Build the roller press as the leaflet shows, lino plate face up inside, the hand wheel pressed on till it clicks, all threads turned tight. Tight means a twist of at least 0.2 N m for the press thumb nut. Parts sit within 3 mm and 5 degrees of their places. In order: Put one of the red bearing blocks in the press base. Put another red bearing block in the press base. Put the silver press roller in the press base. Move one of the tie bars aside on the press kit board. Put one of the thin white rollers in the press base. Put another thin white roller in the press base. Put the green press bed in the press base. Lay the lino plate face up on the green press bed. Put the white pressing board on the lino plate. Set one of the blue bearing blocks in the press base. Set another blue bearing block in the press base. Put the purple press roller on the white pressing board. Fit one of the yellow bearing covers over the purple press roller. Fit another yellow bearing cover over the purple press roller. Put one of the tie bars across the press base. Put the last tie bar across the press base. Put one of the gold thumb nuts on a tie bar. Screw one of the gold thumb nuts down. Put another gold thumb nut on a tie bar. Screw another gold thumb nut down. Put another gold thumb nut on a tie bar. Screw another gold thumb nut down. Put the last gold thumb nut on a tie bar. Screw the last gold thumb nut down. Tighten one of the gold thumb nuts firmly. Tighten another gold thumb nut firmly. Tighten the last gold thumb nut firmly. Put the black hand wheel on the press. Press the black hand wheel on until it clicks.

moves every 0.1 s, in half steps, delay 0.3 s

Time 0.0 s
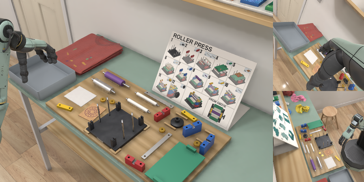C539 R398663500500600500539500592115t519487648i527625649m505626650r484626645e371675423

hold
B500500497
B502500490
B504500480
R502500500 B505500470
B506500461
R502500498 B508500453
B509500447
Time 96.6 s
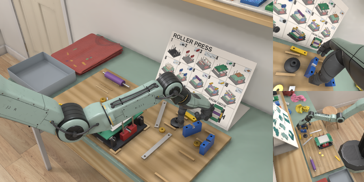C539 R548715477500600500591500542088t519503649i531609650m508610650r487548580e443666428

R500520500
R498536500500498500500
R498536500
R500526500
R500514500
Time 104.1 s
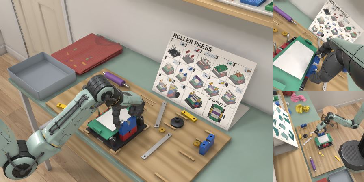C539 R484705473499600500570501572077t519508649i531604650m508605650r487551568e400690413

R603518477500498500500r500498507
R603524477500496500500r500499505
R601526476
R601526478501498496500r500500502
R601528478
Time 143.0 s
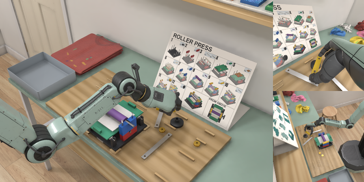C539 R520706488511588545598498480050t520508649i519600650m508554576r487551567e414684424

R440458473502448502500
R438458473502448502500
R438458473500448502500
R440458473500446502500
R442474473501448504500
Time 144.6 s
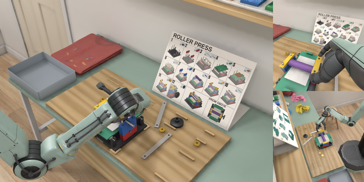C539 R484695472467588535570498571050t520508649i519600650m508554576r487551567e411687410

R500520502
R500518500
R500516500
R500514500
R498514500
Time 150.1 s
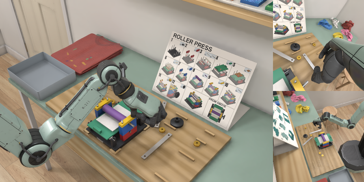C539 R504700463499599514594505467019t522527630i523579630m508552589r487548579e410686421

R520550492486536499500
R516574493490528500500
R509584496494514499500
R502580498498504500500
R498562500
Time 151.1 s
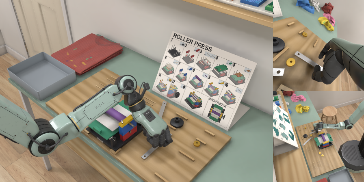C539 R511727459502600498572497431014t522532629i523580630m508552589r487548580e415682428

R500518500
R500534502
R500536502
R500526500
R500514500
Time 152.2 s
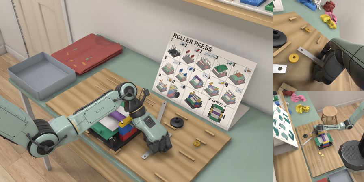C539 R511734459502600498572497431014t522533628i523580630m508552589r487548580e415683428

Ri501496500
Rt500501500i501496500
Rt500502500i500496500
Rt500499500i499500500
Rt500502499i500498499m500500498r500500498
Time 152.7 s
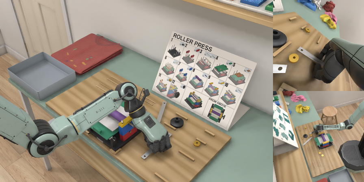C539 R511734459502600498572497431006t522538628i524574630m508552589r487548580e414683428

Rt501505498i501495498m500500496r500500496
Rt501506498i501494498
Rt500507498i501493498m500500496r500500496
Rm500500496r500500497
Rm500500496r500500497
Rm500500496r500501497
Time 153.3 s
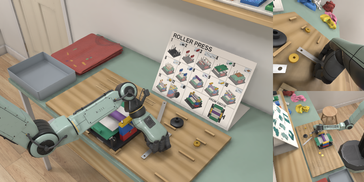C539 R511734459502600498572497431004t523539628i524571630m508552586r487548576e414683428

R500492500i501493497m500500496r500501497
R500476500
R500450500t501507497m500501497r500501497
R498426502500498500500
R490414508500488500500
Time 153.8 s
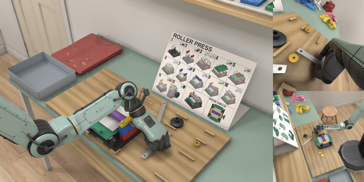C539 R511733459502600498572497431004t522539628i524571631m508552579r487549571e414683428

R479414520498472500500m500501499r500502498
R468428528498458500500
R460450533500452500500
R458468534500448502500
R460472534500446502500
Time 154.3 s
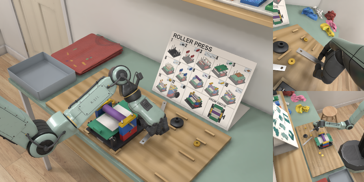C539 R507713462503600498582496443004t522539628i524571631m508554576r487551567e414683428

R460472534500448500500
R458472534502448500500
R458472534502448500500
R460472534502448500500
R460472536500448502500
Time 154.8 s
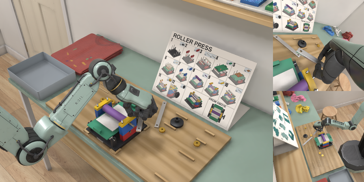C539 R496703472504600499599496488005t522539628i524571631m508554576r487552567e405687424

R460472536500446502500
R460472536502446502500
R458472534502448502500
R460488533502450502500
R465516531502452502500
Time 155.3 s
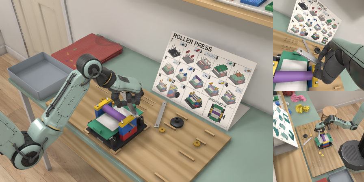C539 R485696482504600500592496538005t522539628i524571631m508554576r487552567e402688421

R473538523502464502500
R487546512502482502500
R495538503
R500518500
hold
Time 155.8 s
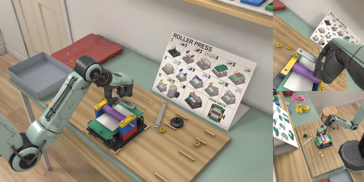C539 R476698490503600502570497571005t522539628i524571631m508554576r487552567e401689419

hold
hold
R502506500502502500500
R502512500504506501500
R502514500
R500516500
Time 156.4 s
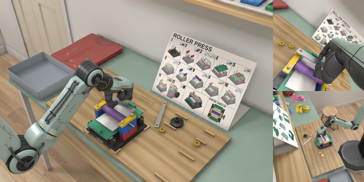C539 R476702490502600502569497572005t522539628i524571631m508554576r487552567e399690418

R500516500
R500514502
R500514500
R500514500
R502510500
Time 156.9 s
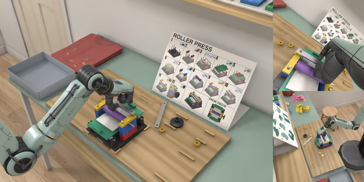C539 R476706490502600504571496570005t522539628i524571631m508554576r487552567e397690416

R502504502
R502500500
R501500496
R499502496
R497502497
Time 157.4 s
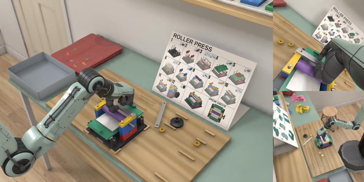C539 R476708490502600504571496570005t522539628i524571631m508554576r487552567e396690416

R496500501
hold
R500502502
hold
R502500498
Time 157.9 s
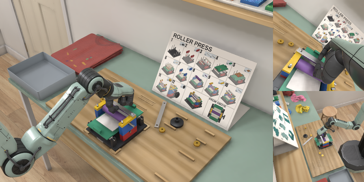C539 R476708490502600504571496570004t522539628i524571631m508554576r487552567e396691416

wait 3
Rt501503499i501496498
Rt500499500i500499500
Ri500501500
Rt500499500
R498502500t500499500i500501500
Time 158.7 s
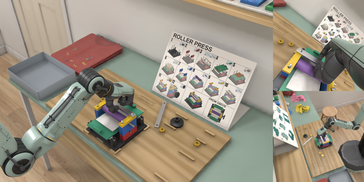C539 R476708490502600504571496570006t522538628i524571631m508554576r487552567e396691416

Ri500502500
Rt500494502i499506500m500500501r500500501
Rt500494500i499509499m500499506r500498505
Rt500496500i499506500m500498509r500498506
Rm500498509r500499506
R500490500t500501500m500500507r500499506
R500470500r500499506
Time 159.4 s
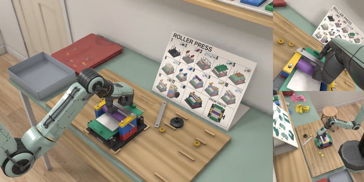C539 R476708490502600504571496570014t522533629i523578631m508554578r487551569e396691416

R509450504500506500500r500498505
R523436509500516500500m500500501
R538454514500530500500i500499500
R555496520498542500500
R566528526498550502500
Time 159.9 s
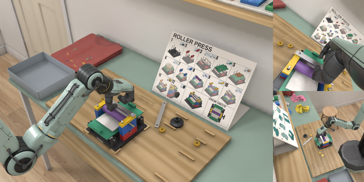C539 R477703490502600504572496569015t522532629i523581631m508553589r487549579e398690418

R570542527500554500500
R568546527498554498500
R566546524498552498500
R566544524498550498500
R563544523498550498500
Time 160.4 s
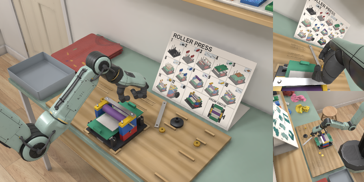C539 R492702496502600503594497535015t522532629i523580631m508552589r487548580e407685428

R557542522498546498500
R549544519498538498500
R542546515500532498500
R536546514500528498500
R525546509500520498500
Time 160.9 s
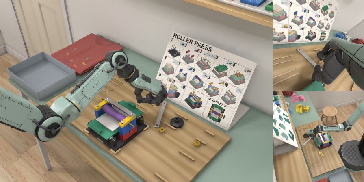C539 R509714502502600500599498489015t522532629i523580631m508552589r487548580e418676441

R511542504500510498500
R502526500
hold
hold
R500502498
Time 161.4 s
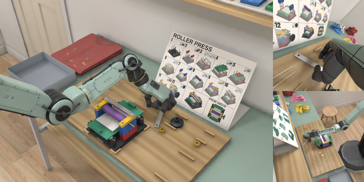C539 R517726505503600499594497467015t522532629i523580631m508552589r487548580e425668450

hold
R500512498500498500500
R500526498500492500500
R500534498500492500500
R498532498
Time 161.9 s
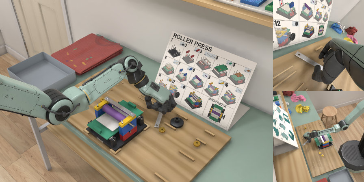C539 R517727504503600499594497467015t522532629i523580631m508552589r487548580e425668450

R498520500
R500508500
hold
hold
Rt500502500i500498500
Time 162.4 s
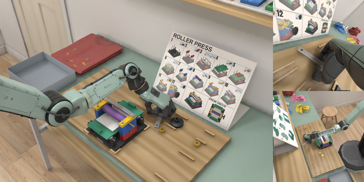C539 R517734504503600499596497471014t522532629i523580631m508552589r487548580e425669449

Rt501505500i501495500
hold
Ri500495500
Rt500502500i500495500
hold
Rt499502500i500498500
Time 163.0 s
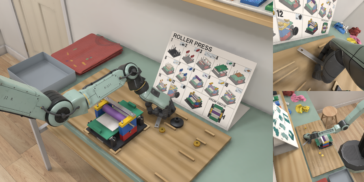C539 R517734504503600499596497471008t523537628i524575630m508552589r487548580e425669449

Rt500499499i500499499
Rt500502498i501496498m500500497r500501497
Rt501505498i501494497m500500496r500500496
hold
Rt501506498i501494498m500500496r500500497
Rt501506498m500500496r500500497
Ri501493498m500500496r500500497
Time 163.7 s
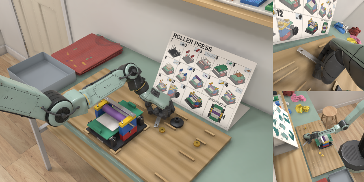C539 R517734504503600499596497471004t522538627i524571630m508553587r487549577e425669449

Rt500507498m500500496r500501497
R500498500m500500496r500501497
R500484500
R498466500500498500500t501507497m500501497r500501497
R493442496500494500500
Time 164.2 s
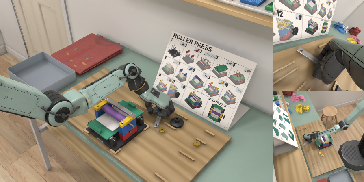C539 R517734504503600499596497471004t523538628i524570630m508553581r487549572e425669449

R483430492500490500500
R472432486500484500500r500502499
R461444482500476500500
R454450478500472500500
R447456472498466502500
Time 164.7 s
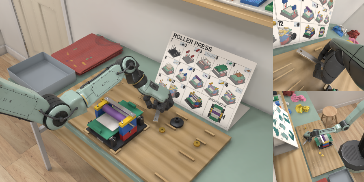C539 R516723503504600499597496475004t522539628i524570631m508554576r487550569e422672446

R439462469498462502500
R429462467500458502500
R424456463500452502500
R420454461500450502500
R418454460500450502500
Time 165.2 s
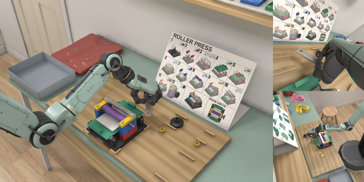C539 R502710497504600500600496503004t522539628i524570631m508554576r487552568e412682434

R418456460500450502500
R420458461500450502500
R426482464500454502500
R435512468499458504500
R457532481499472504500
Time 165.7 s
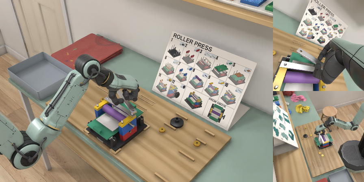C539 R480697487505600502588495547004t522539628i524570631m508554576r487552568e399689420

R481538492500488502500
R495530497
R500512500
hold
hold
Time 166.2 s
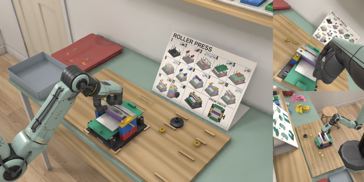C539 R466700480503600502570496571004t522539628i524570631m508554576r487552568e390692411

R502506500503502503500
R503512503
R502516502503502503500
R500516500
R500514498
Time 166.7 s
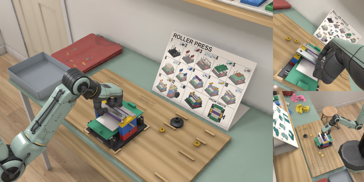C539 R466702480502600503570496571004t522539628i524570631m508554576r487552568e389692410

R500514500
R500514500
R500514500
R502508502
R502502502
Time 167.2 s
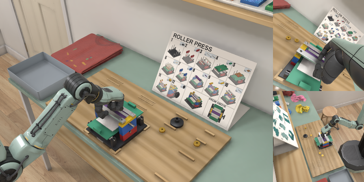C539 R467706480501600505571496571004t522539628i524570631m508554576r487552568e388692409

R502500500
R501500496
R499500496
R496500499
R496500501
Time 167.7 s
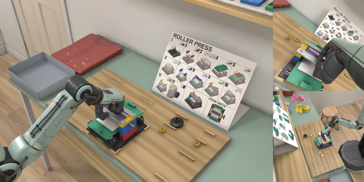C539 R467708481501600505571496571004t522538628i524570631m508554576r487552568e387692408

R497500503
R500500502
R502500500
hold
hold
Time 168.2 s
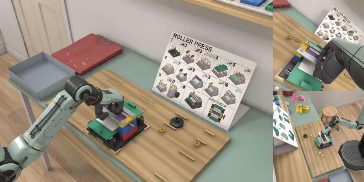C539 R466708481501600505571496570004t522539628i524570631m508554576r487552568e387693408

hold
Rt501503499i501496498
Rt499500500i500499500
Rt500499500i500501500
Rt500499500
Rt500499500i500501500
Rt500499500i500502500
Rt500494501i499506499m500500501r500500501
Rt500493501i499509499m500499506r500498505
Rt500496500i499506500m500500507r500497508
Rt500500499i499504500m500500507r500497508
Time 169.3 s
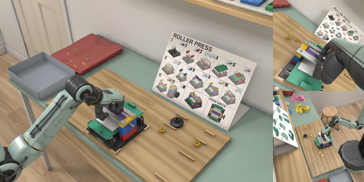C539 R467708481501600505571496571008t522536629i524573631m508554576r487552568e387692408

R500492500t500502499m500500507r500499506
R500476500m500499506
R500464500t500501500r500500502
R500460500i500499500
R500468500
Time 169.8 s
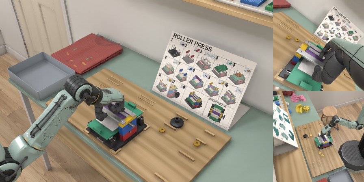C539 R466707480501600505571496571016t522532628i523581630m508553587r487549578e387692408

Rr500500501
hold
R500500500
hold
Rt500499502i499501503
